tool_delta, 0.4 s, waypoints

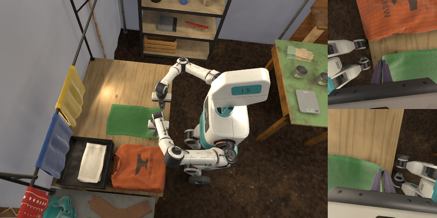R 67 1417 738, 8 100 0, 99 -8 -9, 10. L 49 1419 536, 7 100 -1, -99 8 9, 5. Base. Camera 2304, 5 89 45, 100 -6 0

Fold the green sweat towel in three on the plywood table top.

R500499501500500500498 L500501500500500500501 B567500499
